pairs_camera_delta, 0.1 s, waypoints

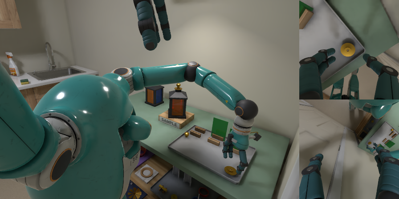R 12 -106 286, 25 91 34, 16 -38 91, 126, tips 0 -75 146, 12 74 147, -12 74 147. L 335 252 687, 0 92 39, 5 39 -92, 68, tips 0 43 145, 12 -42 146, -12 -42 147. Base. Camera 561, 0 -92 -38

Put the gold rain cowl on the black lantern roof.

R: position x=+0 y=+0 z=-1 | L: position x=+0 y=+32 z=+17 rotation rx=+0.2 ry=-0.7 rz=-0.1 grip=-16 thumb thumb_x=+0 thumb_y=-9 thumb_z=+0 index index_x=+0 index_y=+9 index_z=+0 middle middle_x=+0 middle_y=+9 middle_z=+0 | base forward=+0 left=+0 turn_left=+0.0
